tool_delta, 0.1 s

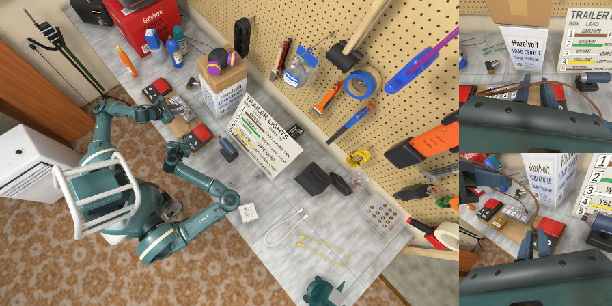R -223 1053 437, 14 55 82, 98 2 -19, 10. L -248 1002 577, 64 58 50, 51 16 -85, 22. Base. Camera 1274, 0 95 32, 100 0 0

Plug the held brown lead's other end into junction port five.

R467475538503500499490 L515501490492500500500
